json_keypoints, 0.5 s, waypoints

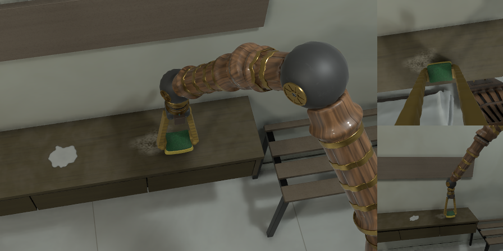R 688 457 56, 0 -1 -100, -3 -100 1, 81. Camera -143 636 1686, 47 -12 -87, -21 -98 2
{"arm": {"points": [688.2, 458.2, 175.8, 689.3, 507.5, 55.2, 686.4, 406.4, 56.3]}}

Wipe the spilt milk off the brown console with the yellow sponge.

{"arm": {"points": [696.5, 585.9, 175.9, 697.6, 636.0, 55.9, 694.8, 535.8, 55.9]}}
